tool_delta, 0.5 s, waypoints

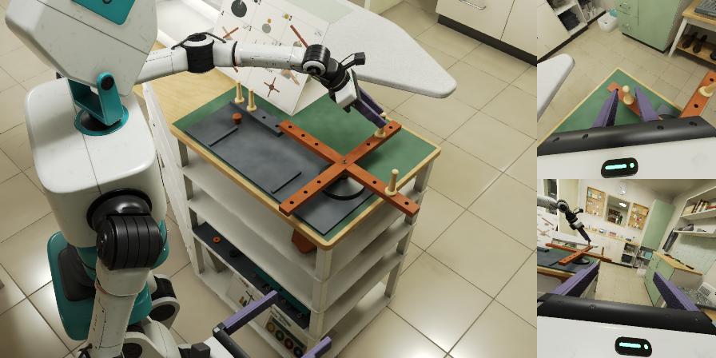R 49 911 507, 75 7 65, 66 -13 -74, 128. L 295 988 1158, 70 72 2, 3 0 -100, 39. Base. Camera 1143, 0 73 69, 100 0 0

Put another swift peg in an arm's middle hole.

R500500500 L487482421500500500500 B499500500
